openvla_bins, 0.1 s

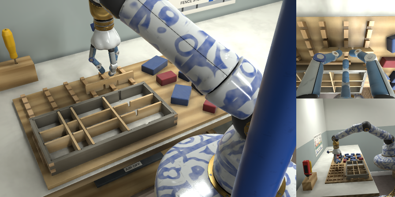R -131 -96 1029, 0 80 60, 100 0 0, 21, tips 0 -19 147, 16 9 147, -16 10 146. Base. Camera 1427, 0 -80 -60

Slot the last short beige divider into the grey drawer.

128 130 130 129 128 129 39 128 128 128 128 128 128 128 128 128 128 128 128
